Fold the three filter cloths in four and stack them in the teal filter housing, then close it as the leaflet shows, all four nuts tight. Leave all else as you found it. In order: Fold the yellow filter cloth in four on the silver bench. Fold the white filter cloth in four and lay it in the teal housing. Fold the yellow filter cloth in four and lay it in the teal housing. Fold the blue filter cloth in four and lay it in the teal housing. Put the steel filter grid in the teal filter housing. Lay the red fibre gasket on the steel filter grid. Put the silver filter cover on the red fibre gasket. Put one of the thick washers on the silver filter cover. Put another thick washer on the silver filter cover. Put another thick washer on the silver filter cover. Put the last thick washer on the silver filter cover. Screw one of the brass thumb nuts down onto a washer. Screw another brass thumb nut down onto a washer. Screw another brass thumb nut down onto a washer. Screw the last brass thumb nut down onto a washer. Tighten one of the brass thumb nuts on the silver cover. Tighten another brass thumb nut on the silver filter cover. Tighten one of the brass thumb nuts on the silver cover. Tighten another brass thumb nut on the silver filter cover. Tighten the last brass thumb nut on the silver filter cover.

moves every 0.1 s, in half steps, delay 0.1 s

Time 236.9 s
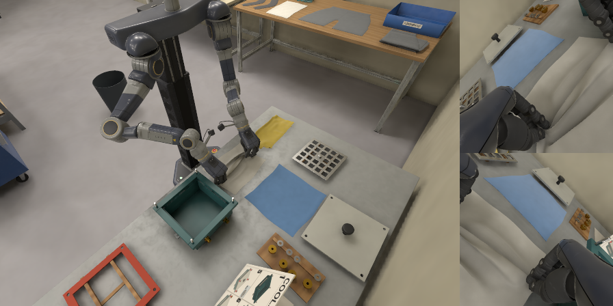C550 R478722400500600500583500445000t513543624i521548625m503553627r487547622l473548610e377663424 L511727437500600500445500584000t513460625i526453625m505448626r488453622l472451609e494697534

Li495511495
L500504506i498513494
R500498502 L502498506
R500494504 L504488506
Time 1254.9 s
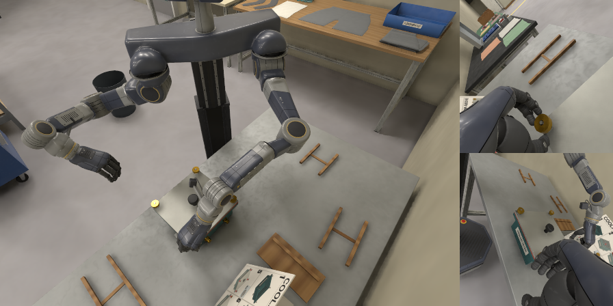C550 R382670376499600500600501494040t515519624i521574626m504574625r487575622l472576609e359647444 L458700323500600500579500562036t516476624i523421626m506430624r490458558l478459553e543641383

Li501501500m500494501l501501502
Lt499503500r500500504l500500502
Li500501500r500500502l500500502
Lr500500502
hold
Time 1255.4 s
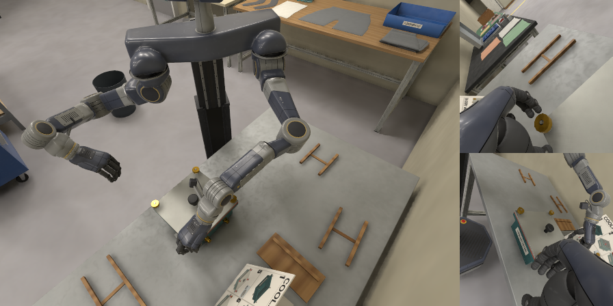C550 R382670376499600500600501494040t515519624i521574626m504574625r487575622l472576609e359647444 L458700323500600500579500562052t515486624i524420626m506419625r490459564l478460557e543641383

Lr500500501l501500502
L502494502r500500501
L502488502
L502480502
L502474504
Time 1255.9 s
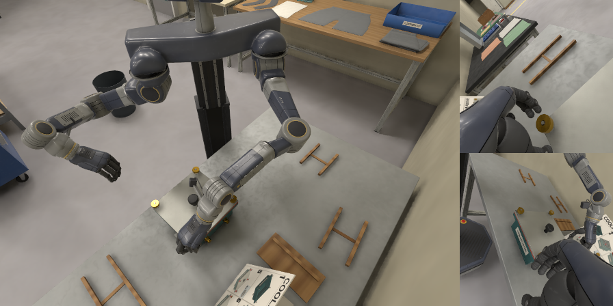C550 R382670376499600500600501494040t515519624i521574626m504574625r487575622l472576609e359647444 L459698322500600500579500562052t515487624i524420626m506419625r490460566l479461559e543640383

L502472504
L502474502e502480496
L500482502e498484496
hold
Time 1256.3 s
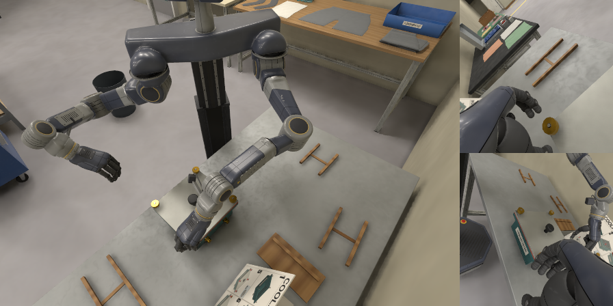C550 R382670376499600500600501494040t515519624i521574626m504574625r487575622l472576609e359647444 L459693322500600499578500562052t515487624i524420626m506419625r490460566l479461559e544637383

hold
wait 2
Lt500503501i499496501m500505499
Lt500511501i497488501m499518489
Lt500519500i494480500m499531472
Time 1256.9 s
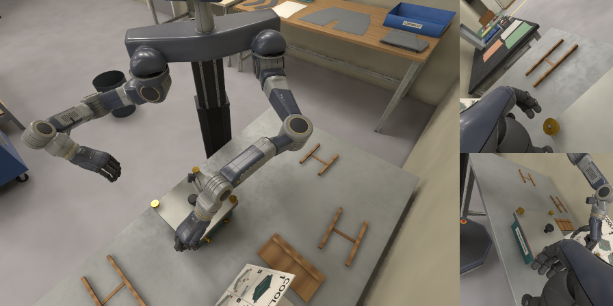C550 R382670376499600500600501494040t515519624i521574626m504574625r487575622l472576609e359647444 L458693322500600500578500562054t515489625i523417626m506423624r490460566l479461559e544637383

Lt500521498i494480497m500530458
Li494488497m501516465
Lt500507498m501505479
Lm500501491
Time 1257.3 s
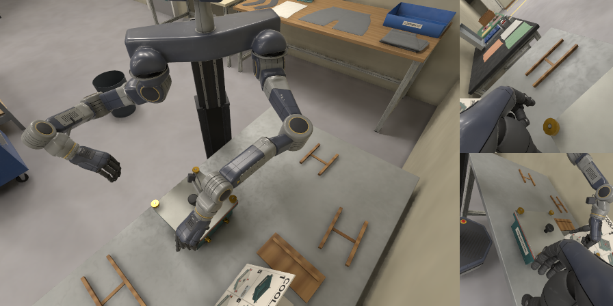C550 R382670376499600500600501494040t515519624i521574626m504574625r487575622l472576609e359647444 L458693322500600500578500562069t515511624i516397625m506456580r490460566l479461559e544637383

hold
hold
L501490514500496500500t500489501i500507501
L501480526500494500500t500483501i500512501
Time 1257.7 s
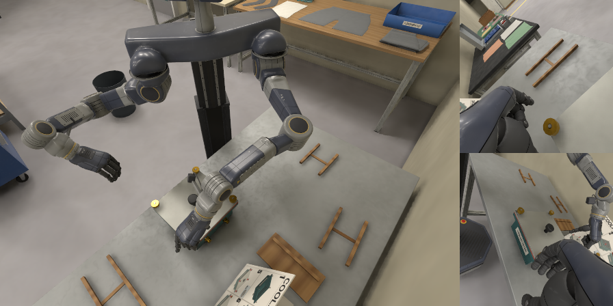C550 R382670376499600500600501494040t515519624i521574626m504574625r487575622l472576609e359647444 L458693323500600500578500562071t515512623i515396624m506456574r490460566l479461559e544637383

L500474538500490500500t500485501i500512501
L498472550502488500500t500487500i500507499
L494474562500488500500t500486500i500509499
L493480570500488500500t500486500i500510500e518482501
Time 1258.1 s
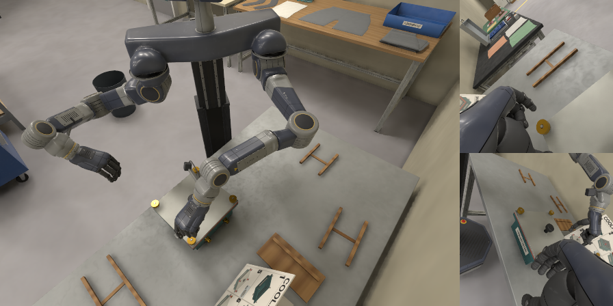C550 R382670376499600500600501494040t515519624i521574626m504574625r487575622l472576609e359647444 L458687332500600500573500568044t515492624i515410626m506456574r490460566l479461559e548634383

L491486576500488500500t500495500i500512500e510484500
L491490578500488500500t500498500i500506500e506490500
L493496578502488500500t500499500i500505500
L495498578502488500500t500498500i500504500
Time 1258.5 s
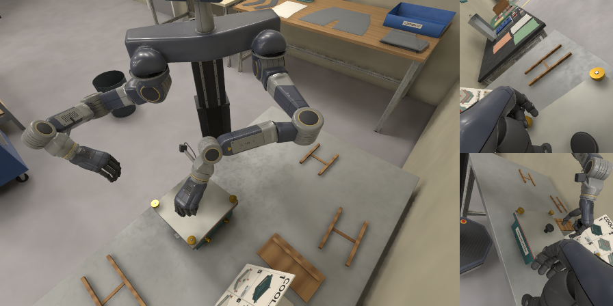C550 R382670376499600500600501494040t515519624i521574626m504574625r487575622l472576609e359647444 L455684348500600499567501575029t515483624i515422625m506456574r490460566l479461559e551631383

L497500578502488500500t501500500i500502500
L499500578500488500500t501495499i501507499m500500499r500500499l500500499e494502498
L499500580500490500500t500498500i500503500m501500500r500501500l500500501e486498497
L499500578500490498500t500494499i500506499m500500499r500500499l500500499
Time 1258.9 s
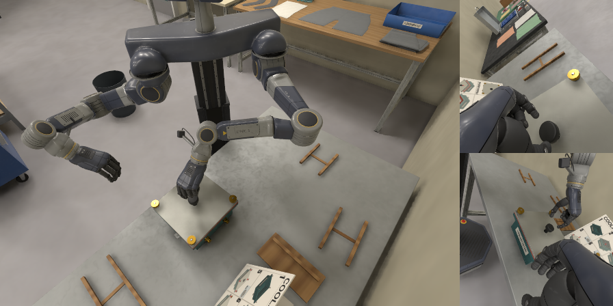C550 R382670376499600500600501494040t515519624i521574626m504574625r487575622l472576609e359647444 L455684364499600500559501580023t516480624i516427625m506457573r490460566l479461559e551632383

L501502576500490498500t499501500i499498500m500500501r500500501l500500501
L503504576502490500500
L503510576502490500500e470514497
L503518572500490500500e466510495
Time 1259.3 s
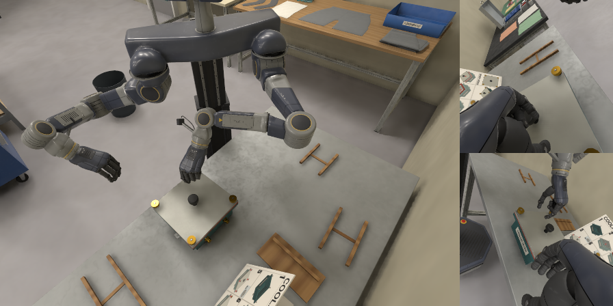C550 R382670376499600500600501494040t515519624i521574626m504574625r487575622l472576609e359647444 L455685381500600500553500585023t515480624i515427625m506457574r490460566l478461560e547634382

L503526566500492500500
L502528560500494498500
L502522546500494498500
L503516532
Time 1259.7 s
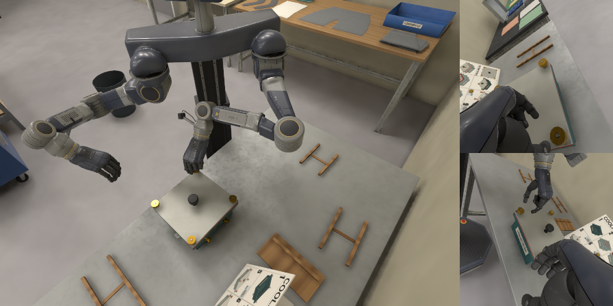C550 R382670376499600500600501494040t515519624i521574626m504574625r487575622l472576609e359647444 L455691394500600500548500588024t515480624i515426625m506457574r490460567l478461560e539638382

L503510518500498500500
L502502508
hold
hold
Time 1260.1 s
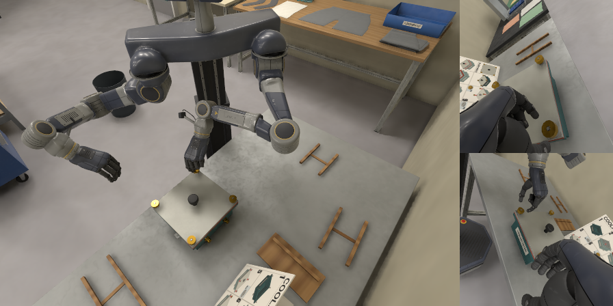C550 R382670376499600500600501494040t515519624i521574626m504574625r487575622l472576609e359647444 L455692397500600500546500589024t515480624i515426625m506457574r490460567l478461560e537641383

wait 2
L502504502
L502508502
L502514502
L502520502
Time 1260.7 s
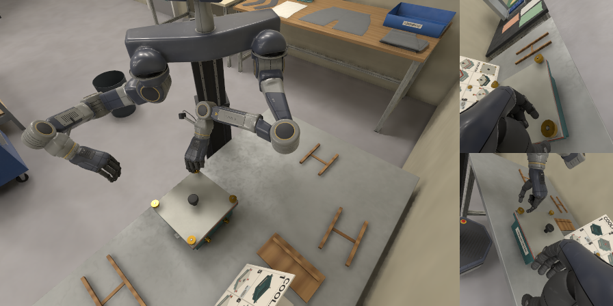C550 R382670376499600500600501494040t515519624i521574626m504574625r487575622l472576609e359647444 L456694397500600500546500589024t515480624i515426625m506457574r490460567l478461560e537641383

L500522504e500504500
L500520504
L502516502
L502510502
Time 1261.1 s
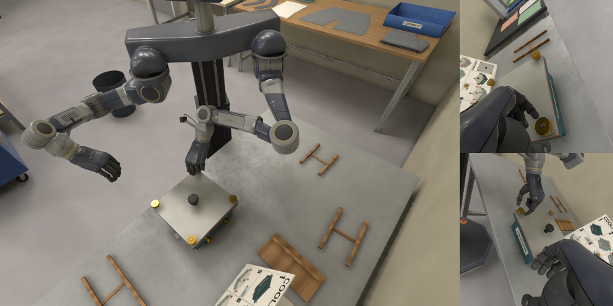C550 R382670376499600500600501494040t515519624i521574626m504574625r487575622l472576609e359647444 L455698397500600500547500588024t515480624i515426625m506457574r490460567l478461560e537643383

L502504502
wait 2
Lt500496500i500504500
hold
Li500504500
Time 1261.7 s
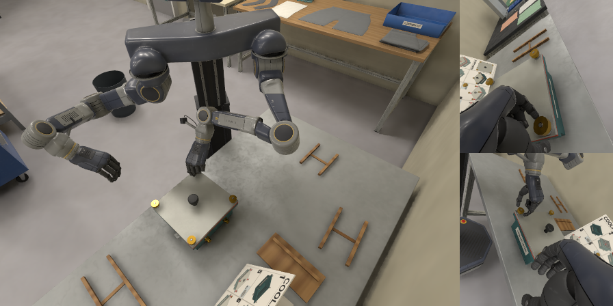C550 R382670376499600500600501494040t515519624i521574626m504574625r487575622l472576609e359647444 L455699397500600500546500589021t515478624i515428625m506457574r490460567l478461560e537643383

Lt500497500i500504500
Lt500497500i500504500
Li500504500
Lt500497500i500499500
Lt500497500i500499500
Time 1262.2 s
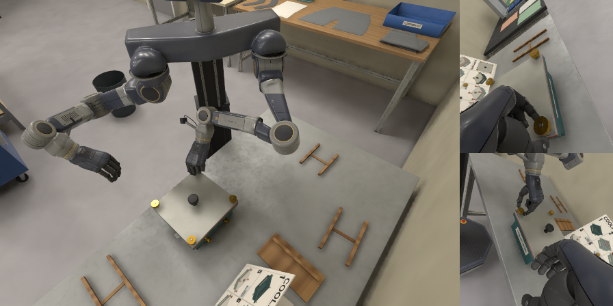C550 R382670376499600500600501494040t515519624i521574626m504574625r487575622l472576609e359647444 L455699397500600500546500589016t515475624i515432625m506457574r490460567l478461560e537643383

L502500504t500497500
Lt500497500
Lt500497500
Lt500501500i500501500
Lt501492498i501511498m500500498r500500498l501500499
Lt501486496i502516496m500500497r500500497l501500497
Lm500500497
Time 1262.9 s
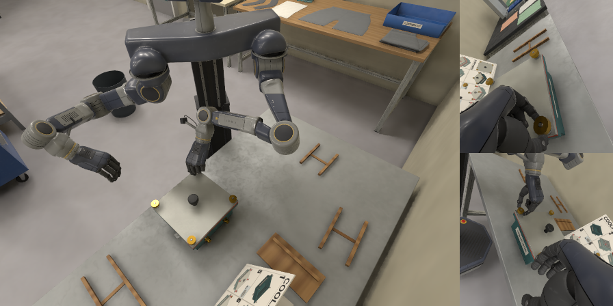C550 R382670376499600500600501494040t515519624i521574626m504574625r487575622l472576609e359647444 L456699397500600500546500589011t515470624i515433625m506457573r490460566l479461559e537643383

Lt502486496i502515496m500500497r500500497l501500497
Lt502485496m500500497r500500497
Li502516496m500500497r500500497l500500498
Lt502485495i502516495m500500497r500500497l500500498
Lt503484495i503517495m500500497l500500498
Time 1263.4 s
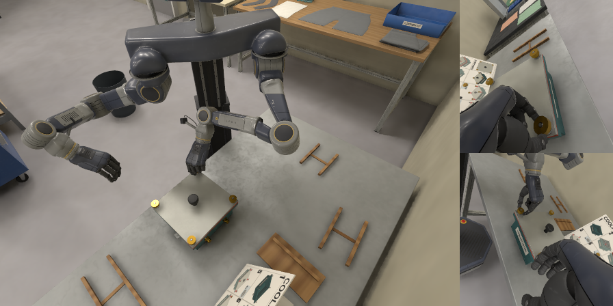C550 R382670376499600500600501494040t515519624i521574626m504574625r487575622l472576609e359647444 L456699397500600500546500589009t515469624i515433625m506456569r490460562l479460556e537643383

Li503518495m500500497r500499497l500499498
Lt503483494i503519494m500500497l500499498
Lt503480493i503522493r500499498l500499498
Lt503478492i504524491m500499498r500499498
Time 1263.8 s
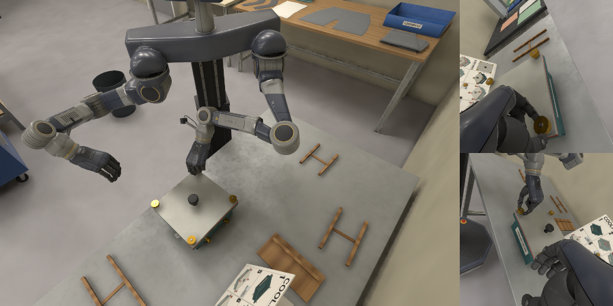C550 R382670376499600500600501494040t515519624i521574626m504574625r487575622l472576609e359647444 L456699397500600500546500589009t515469624i515433625m506456565r490459558l479460553e537643383

Lt503476491i504525490l500499499
Lt504473489i505528488m500499499r500499499
Lt505470487i505531487r500498499
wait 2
L496498506500504500500t507472488
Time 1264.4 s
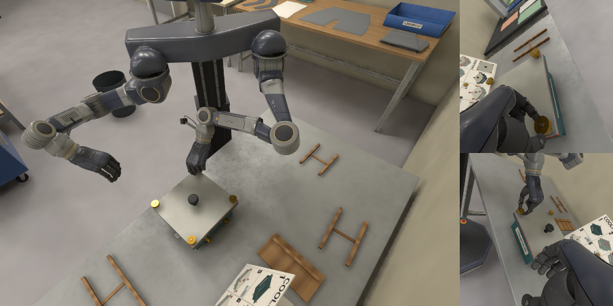C550 R382670376499600500600501494040t515519624i521574626m504574625r487575622l472576609e359647444 L456700397500600500546500589007t513467623i517435625m507455563r490457556l478458551e537643383

L494498508502508500500
L494498508502512502500
L492498510500512502500t508471487
L492498510500510502500
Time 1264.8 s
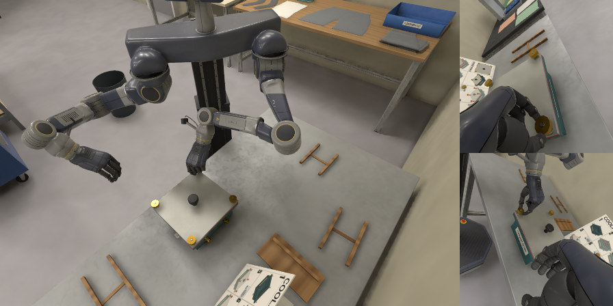C550 R382670376499600500600501494040t515519624i521574626m504574625r487575622l472576609e359647444 L456700396501600500549500587007t513467623i518435625m506455563r490457556l478458551e539643383

L490498512502512502500
L488498512502512502500
L488498512500512502500
Lt509471487i503530487
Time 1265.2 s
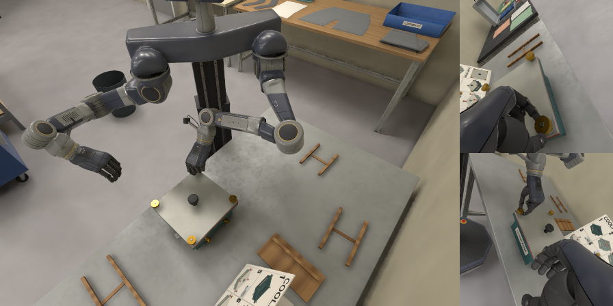C550 R383670376499600500600501494040t515519624i521574626m504574625r487575622l472576609e359647444 L456700396500600500555500583007t513467623i518435625m506455563r490457556l478458551e540642383

hold
hold
hold
L490498512502506502500
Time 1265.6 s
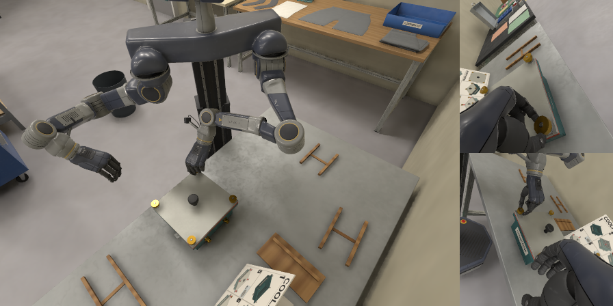C550 R383670376499600500600501494040t515519624i521574626m504574625r487575622l472576609e359647444 L456700397500600499557500582007t513467623i515435625m507455563r490457556l478458551e540642383

L488498512502510502500
L488498512502512502500
L488498512502512502500e502488498
L489498514500512502500
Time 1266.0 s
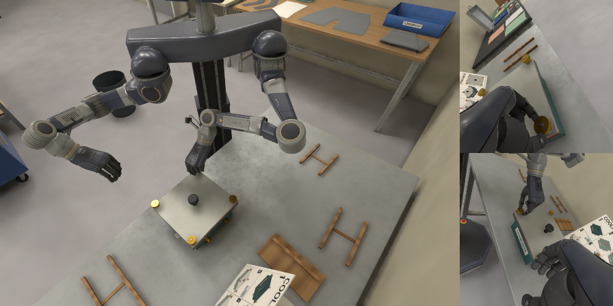C550 R383670376499600500600501494040t515519624i521574626m504574625r487575622l472576609e359647444 L456700397501600500561500579008t514467623i515435625m507455563r490457556l478458551e541641383

L489498514500512502500
L487498515502514502500
L487498515502512502500
L487498517502508502500t504471487
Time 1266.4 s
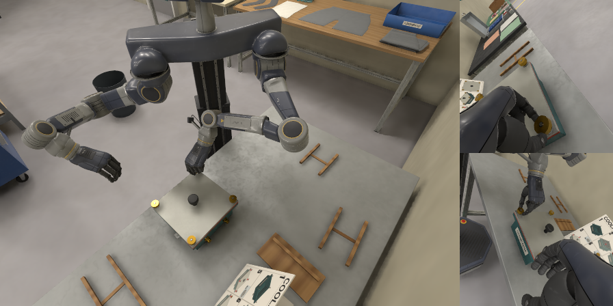C550 R383670376499600500600501494040t515519624i521574626m504574625r487575622l472576609e359647444 L456700396501600499566500575008t515468623i515435625m507455563r490457556l478458551e543639383

L487498517
hold
hold
Lt505466483i507534483
Lt506462480i508538480
Lt506461479i508539479
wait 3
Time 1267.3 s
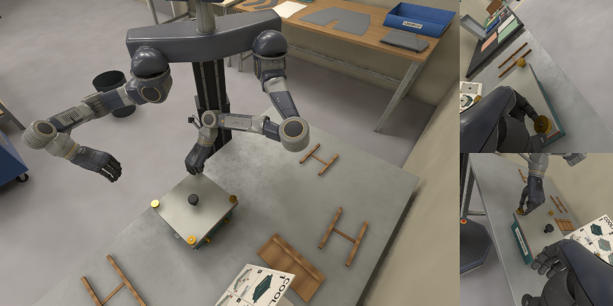C550 R383670376499600500600501494040t515519624i521574626m504574625r487575622l472576609e359647444 L456700396501600499567500574007t514467623i515435625m507455563r490457556l478458551e543638383

hold
L485498517502510504500
L485498519502512504500
L483498521502514502500
L483498521502514502500
hold
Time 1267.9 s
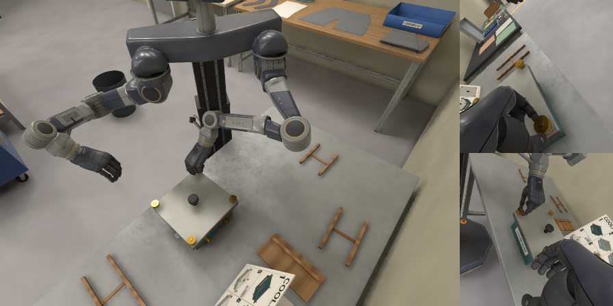C550 R383670376499600500600501494040t515519624i521574626m504574625r487575622l472576609e359647444 L456700396501600499570500571007t514467623i515435625m507455563r490457556l478458551e544638383

hold
L481498523502512502500
L481498525502516502500
L481498525504516504500
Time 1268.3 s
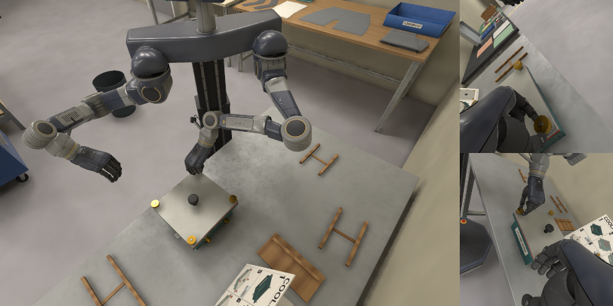C550 R383670376499600500600501494040t515519624i521574626m504574625r487575622l472576609e359647444 L456700396501600499573500569007t514467623i515435625m507455563r490457556l478458551e544637383

L479498527504514504500
hold
L479498527504510504500
hold
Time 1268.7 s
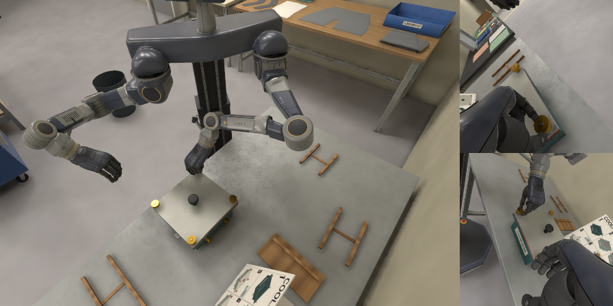C550 R383670376499600500600501494040t515519624i521574626m504574625r487575622l472576609e359647444 L456700396501600499576500565007t515467623i515435625m507455563r490457556l478458551e545636383

hold
L483498525t505464481i508537481
L485498521t504470486i506531486r499500500
L489498516502508502500t503475489i505527489
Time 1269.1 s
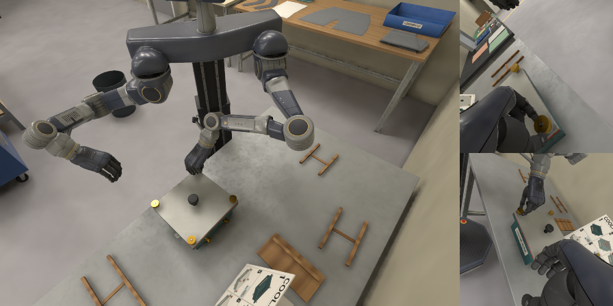C550 R383670376499600500600501494040t515519624i521574626m504574625r487575622l472576609e359647445 L456700396501600499576500565007t516467623i515435625m507455563r490457556l478458551e546636383

L491498514t502478491i504524491
L494498512t501480493i504521493e506492500
L496498508t501481494i504519494e508492500
Lt500483494i503518494e506496500
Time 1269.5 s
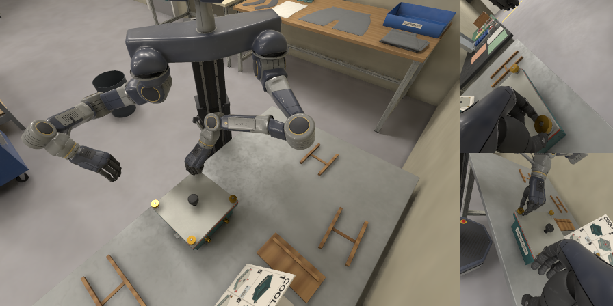C550 R382670376499600500600501494040t515519624i521574626m504574625r487575622l472576609e359647445 L456700396501600499577500563008t517468623i515435625m507455563r490457556l478458551e547635383

Lt500484494i503517494
Lt500484495i503517495
Lt499485495i503516495
L500498504500500500500
hold
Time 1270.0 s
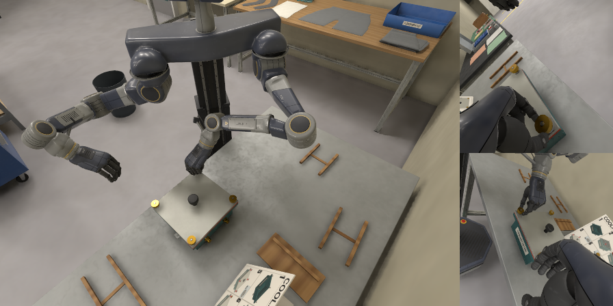C550 R382670376499600500600501494040t515519624i521574626m504574625r487575622l472576609e359647444 L456700396501600499578500563009t517468624i515435625m507455563r490457556l478458551e548635383

hold
hold
L502500502500500500500
hold
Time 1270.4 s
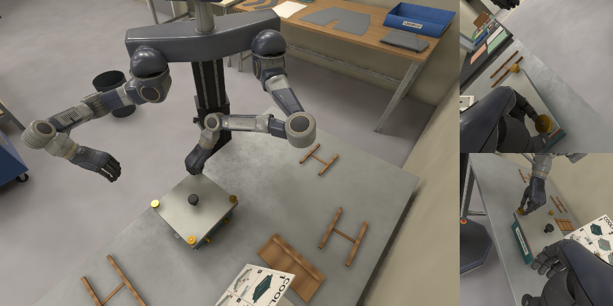C550 R382670376499600500600501494040t515519624i521574626m504574625r487575622l472576609e359647444 L456699396501600499577500563008t517468623i515435625m507455563r490457556l478458551e548635383

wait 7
Lt499492498i502509498
Lt500499500i500501500
Lt500501500i500499500
Lt500502500i500497500
Lt500503500i500497500
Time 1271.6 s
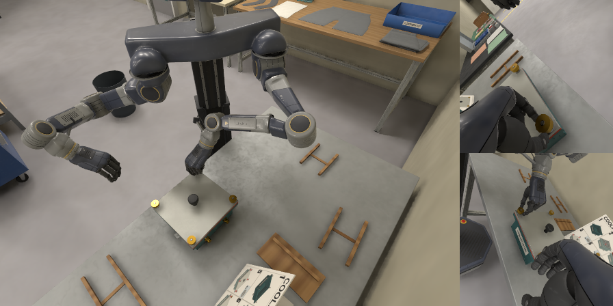C550 R382670376499600500600501494040t515519624i521574626m504574625r487575622l472576609e359647444 L456700396501600499577499563011t517470624i515433625m507455563r490457556l478458551e548635383

Lt499509500i500493500m500501502r500501502l500501501
Lt499510500i500492500m500501506r500502504l501502503
Lt498508500i500495500r501503505l501502505
Lm500500506r500501506l500500504
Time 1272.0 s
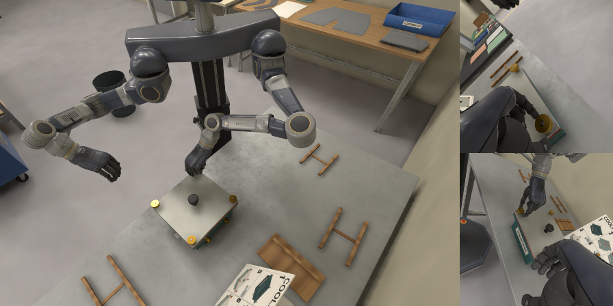C550 R382670376499600500600501494040t515519624i521574626m504574625r487575622l472576609e359647444 L456700396501600499577499563023t516478624i515425625m507456567r490459559l478460553e548635383

Lm500500506l500500502
Lr500499503l500500502
Lr500500502
L500496504m500500501r500500502l500500502
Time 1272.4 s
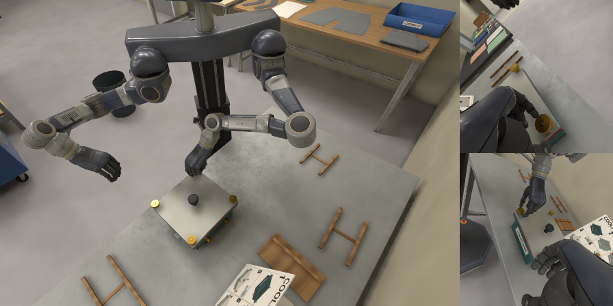C550 R382670376499600500600501494040t515519624i521574626m504574625r487575622l472576609e359647444 L456700396501600499577499563025t515481624i515425625m507456573r490459564l478460557e548635383

L496492508500502502500
L494484510502504502500l501500501
L498478508l501500501
L502476504
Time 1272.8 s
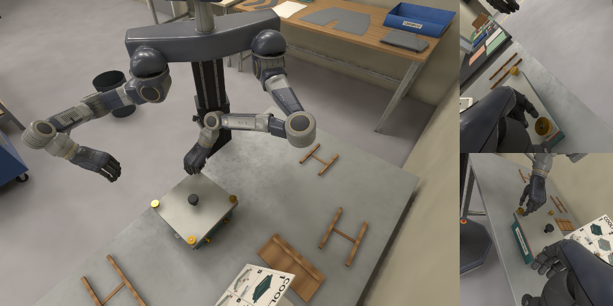C550 R382670376499600500600501494040t515519624i521574626m504574625r487575622l472576609e359647444 L455697397500600500578499562026t515481624i515425625m507457574r490459566l478460559e548634383

L502474502l500501501
L502478502
L502488502
hold
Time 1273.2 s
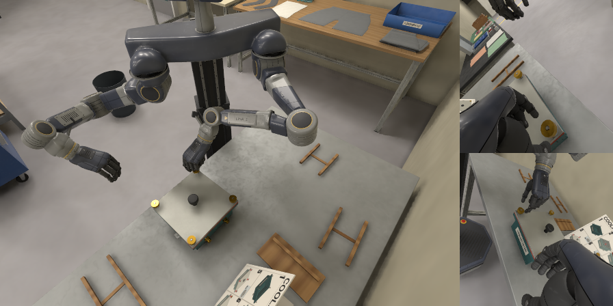C550 R382670376499600500600501494040t515519624i521574626m504574625r487575622l472576609e359647444 L455693397500600500579499562026t515481624i515425625m507457574r490459566l478461560e548632382

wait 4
L502500502
hold
hold
L500490492498498502500
L501478482498496502500t500496500i500504500l501500499e504484500
L503470470500492500500t500501500i500500501l501500500e506474498
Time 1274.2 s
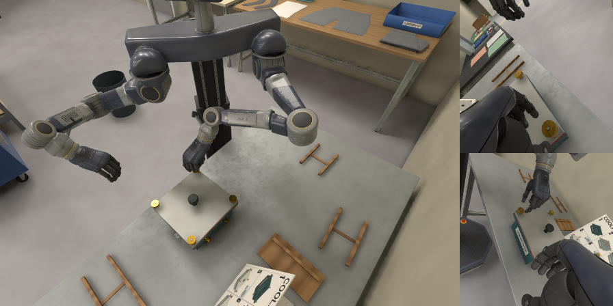C550 R382670376499600500600501494040t515519624i521574626m504574625r487575622l472576609e359647444 L455692396500600500578500562026t515481624i515425625m507457574r490459566l478461560e549631382

L500468456500488500500t500496500i500504500l500500499e506476498
L502476444500486500500t500501501i500499500l500499500e508482500
L501484436500484502500e506490502
L503490430498482502500t500502500l500500501e504494502
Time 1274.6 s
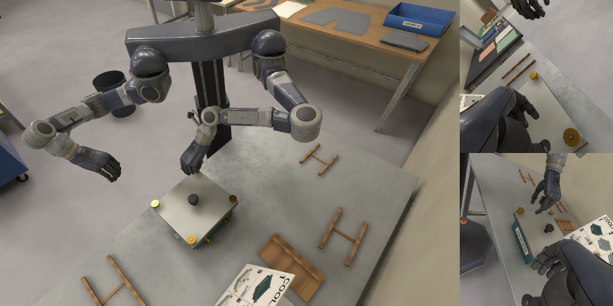C550 R382670376499600500600501494040t515519624i521574626m504574625r487575622l472576609e359647444 L455686388500600500574500567022t515479624i515427626m507457574r490459566l479461559e550626382

L503494426498482500500e500496500
L503496426500482500500e494494498
L503498428500482500500
L503498428498480500500
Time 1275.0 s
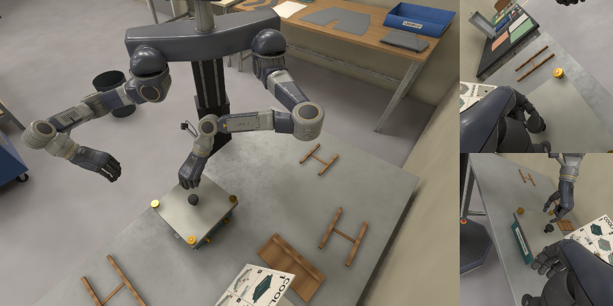C550 R382670376499600500600501494040t515519624i521574626m504574625r487575622l472576609e359647444 L455685370500600500563500578024t515480624i515426626m507456574r490459566l478461560e551625382

L503498428498480500500
L505498428498480500500e486500497
L505498430500478500500e480496495
L505500430500480500500e478498495
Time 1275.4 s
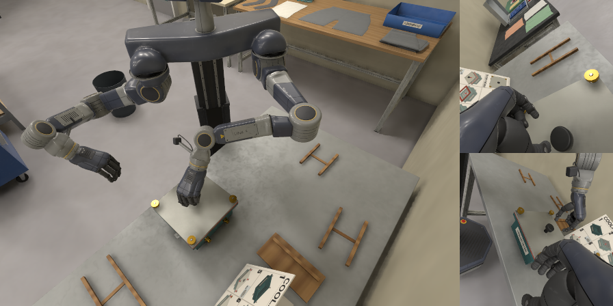C550 R382670376499600500600501494040t515519624i521574626m504574625r487575622l472576609e359647444 L456685353500600500551500586025t515480624i515426626m507456574r490459566l478461560e548625382

L505502432498480502500e476502495
L505510432498482502500e474504495
L505520436498482500500
L506526442498484500500
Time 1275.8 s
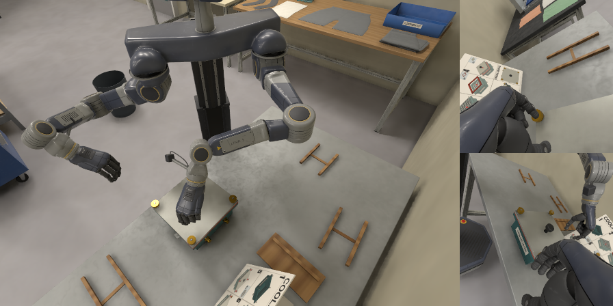C550 R382670376499600500600501494040t515519624i521574626m504574625r487575622l472576609e359647444 L457686337500600500537500593025t515480624i515426626m507456574r490459566l478461560e544625381

L504528450498486500500
L504524460498490500500
L503518474500494500500
L504508488500496500500
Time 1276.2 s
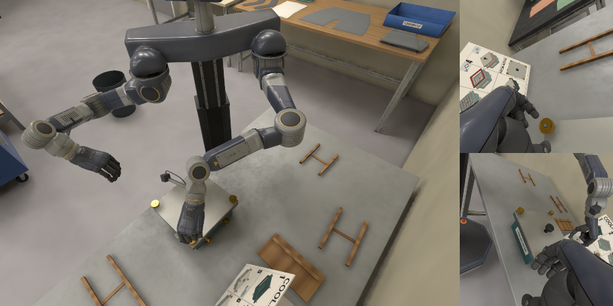C550 R382670376499600500600501494040t515519624i521574626m504574625r487575622l472576609e359647444 L457692326500600500527500596025t515480624i515426626m507456574r490459566l478461560e538629380

hold
hold
hold
hold
L502502502
